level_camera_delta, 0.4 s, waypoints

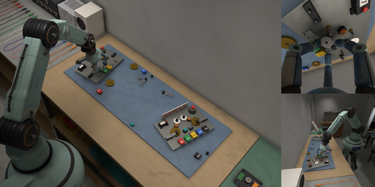R -213 1170 1174, 17 95 28, 2 -28 96, 38, tips 0 -27 147, 23 14 147, -23 13 147. Base. Camera 2085, 1 77 64, 100 -2 0

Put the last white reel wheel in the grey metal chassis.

R500520500500500500499t500499500i500500500m500500500 B500500500
